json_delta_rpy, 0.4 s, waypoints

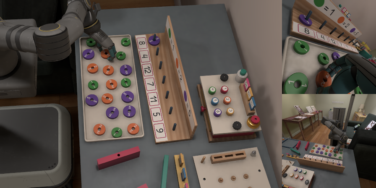R 420 75 17, 0 0 -100, 70 -71 0, 35, tips 13 15 104, 18 63 105, 3 62 105. Base. Camera 385 -813 1226, 10 50 -86, 99 -10 6

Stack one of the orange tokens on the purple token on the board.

{"arm": {"position": {"x": 9.2, "y": 2.2, "z": 30.8}, "grip": 0.22, "thumb": {"thumb_x": 1.0, "thumb_y": 11.0, "thumb_z": -2.0}, "index": {"index_x": 0.1, "index_y": -8.6, "index_z": -1.9}, "middle": {"middle_x": 0.0, "middle_y": -4.3, "middle_z": -1.0}}, "base": {"forward": 0.0, "left": -0.1, "turn_left": 0.0}}
